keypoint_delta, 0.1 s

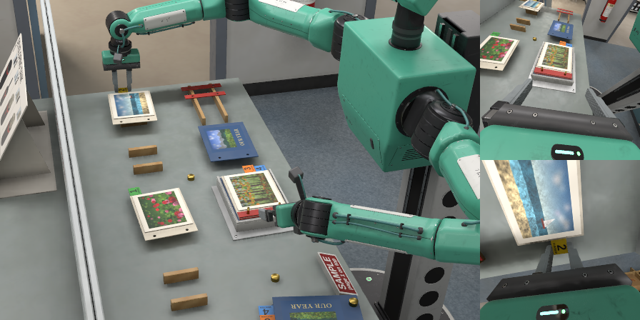R -335 1120 2019, -1 100 -1, -97 -1 -24, 29. L 139 1047 1330, -23 54 81, 96 0 27, 110. Base. Camera 1170, 2 57 82, 100 -3 0

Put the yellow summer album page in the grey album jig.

R516481482471499493528500507 L500500500 B500500500
